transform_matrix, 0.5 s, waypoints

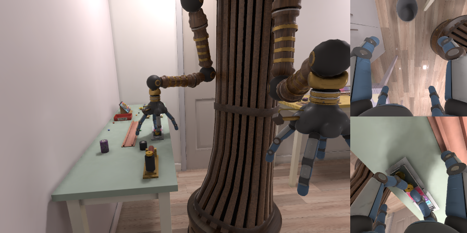R 315 -335 34, 0 0 -100, -53 -85 0, 16, tips 0 -17 163, 116 0 176, 1 18 163, -116 0 176. L 492 466 147, 0 0 -100, 0 -100 0, 195, tips 0 110 179, 110 0 179, 0 -110 179, -110 0 179. Base. Camera 1095 537 445, -71 -65 -27, -67 74 -4
right matrix: 0.847 -0.531 -0.001 0.315 -0.531 -0.847 0.001 -0.335 -0.001 0.000 -1.000 0.034; gripper: 0.016; thumb: 0.000 -0.017 0.163; index: 0.116 0.000 0.176; middle: 0.001 0.018 0.163; ring: -0.116 0.000 0.176
left matrix: 1.000 0.000 -0.002 0.492 0.000 -1.000 -0.001 0.466 -0.002 0.001 -1.000 0.147; gripper: 0.195; thumb: 0.000 0.110 0.179; index: 0.110 0.000 0.179; middle: 0.000 -0.110 0.179; ring: -0.110 0.000 0.179
base: 0.000 0.000 0.000

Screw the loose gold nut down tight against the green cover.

right matrix: 0.699 -0.716 -0.001 0.315 -0.716 -0.698 -0.006 -0.335 0.004 0.005 -1.000 0.034; gripper: 0.002; thumb: 0.001 0.001 0.146; index: 0.116 0.000 0.177; middle: -0.002 -0.011 0.138; ring: -0.115 0.000 0.177
left matrix: 1.000 -0.001 -0.002 0.492 -0.001 -1.000 0.000 0.465 -0.002 0.000 -1.000 0.147
base: 0.000 -0.001 0.000
